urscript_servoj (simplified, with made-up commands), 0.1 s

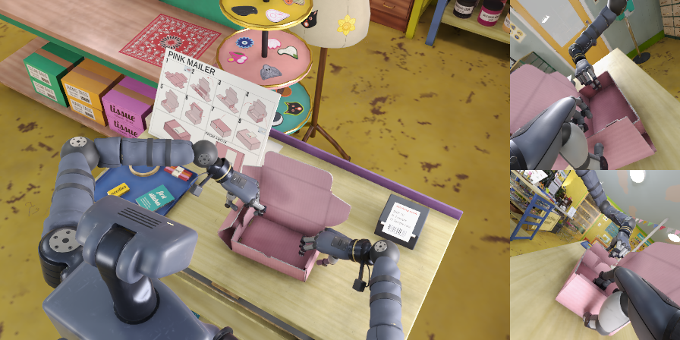R joints 50 36 -55 71 121 -72 -86, 538 -112 902, -2 44 -90, -14 89 44, 39, tips 15 20 124, 24 74 125, 6 74 125, -9 40 65, -22 39 59. L joints 78 47 -89 98 105 -46 -36, 523 99 956, 3 -10 -99, -23 97 -11, 30, tips 16 -15 107, 16 -78 107, 6 -43 74, -10 -40 66, -21 -39 60. Torso joints 724. Base. Camera -199 -405 2190, 54 35 -76, 56 -83 1
right: servoj([0.8769, 0.6322, -0.9659, 1.2335, 2.1036, -1.2547, -1.5066])
right: rq_move(151)
right: set_thumb([0.015, 0.020, 0.124])
right: set_index([0.024, 0.074, 0.125])
right: set_middle([0.006, 0.074, 0.125])
right: set_ring([-0.009, 0.040, 0.065])
right: set_little([-0.022, 0.039, 0.059])
left: servoj([1.3689, 0.8148, -1.5587, 1.7072, 1.8309, -0.8004, -0.6274])
left: rq_move(174)
left: set_thumb([0.016, -0.015, 0.107])
left: set_index([0.016, -0.078, 0.107])
left: set_middle([0.006, -0.043, 0.074])
left: set_ring([-0.010, -0.040, 0.066])
left: set_little([-0.021, -0.039, 0.060])
set_torso([0.724])
set_base([0.000, 0.000, 0.0000])

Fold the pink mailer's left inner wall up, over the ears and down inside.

right: servoj([0.8757, 0.6065, -0.9825, 1.1827, 2.0989, -1.2735, -1.5076])
right: rq_move(150)
right: set_ring([-0.009, 0.038, 0.068])
left: servoj([1.3729, 0.8605, -1.5114, 1.7152, 1.9233, -0.8240, -0.7024])
left: rq_move(175)
left: set_thumb([0.016, -0.016, 0.107])
left: set_middle([0.006, -0.044, 0.075])
left: set_ring([-0.010, -0.040, 0.067])
left: set_little([-0.021, -0.038, 0.060])
set_torso([0.721])
set_base([0.000, 0.000, -0.0005])
